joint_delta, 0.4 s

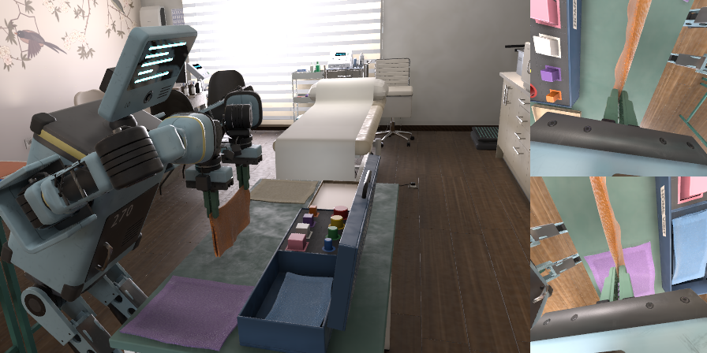R joints 145 19 -96 116 -67 82 6, 370 -28 201, 0 0 -100, 100 -3 0, 4. L joints 144 48 -96 128 -70 90 -13, 380 186 201, -1 1 -100, -100 3 1, 4. Torso joints 373. Base. Camera 840 -1014 654, -29 90 -32, 95 29 -7

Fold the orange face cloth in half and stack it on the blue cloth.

R507511509493512515486496 L507488510485515510500496 B500500500
